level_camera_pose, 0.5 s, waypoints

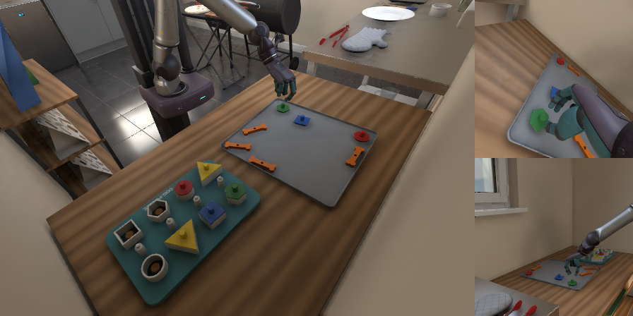R 146 490 798, 0 100 0, 73 0 -68, 25, tips 15 27 124, 24 67 125, 6 67 125, -10 40 66, -21 39 60. Base. Camera 564, -5 72 69, 100 7 0
R536622450500600500573500432025t500500500i500500500m500500500r500500500l500500500 B500500500

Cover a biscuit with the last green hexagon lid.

R537632450499600500574500433025t500499499m500501500
